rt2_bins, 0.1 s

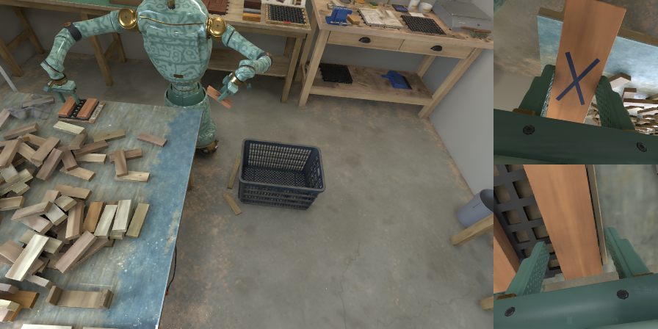R 473 -526 779, 0 -1 -100, -2 -100 1, 64. L 489 289 919, -1 -59 -81, 100 0 -1, 46. Base. Camera 1624 370 1788, -62 6 -78, -2 100 10

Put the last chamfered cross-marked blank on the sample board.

0 128 128 133 128 128 128 106 128 128 128 128 128 128 171 128 128 128
